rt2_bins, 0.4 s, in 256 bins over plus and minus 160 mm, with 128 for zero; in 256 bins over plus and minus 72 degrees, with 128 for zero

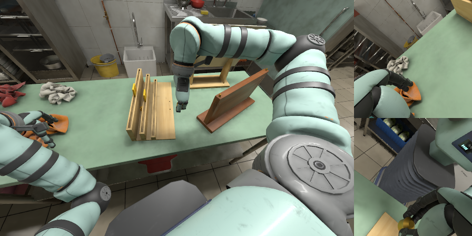R 390 -212 207, 28 -8 -96, -83 48 -28, 14, tips 12 25 104, 20 51 106, 5 52 105. L 486 200 166, -1 0 -100, -100 0 1, 81, tips 13 10 103, 18 -89 104, 3 -90 105. Base. Head -29 46. Camera 146 -40 527, 49 -33 -81, -47 -88 8

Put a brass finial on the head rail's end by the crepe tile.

0 110 44 157 128 128 120 254 128 128 128 128 128 128 128 127 127 128 128 128 128 128 128 0 128 128 128 128 128 128 128 128 128 128 128 128 128 128
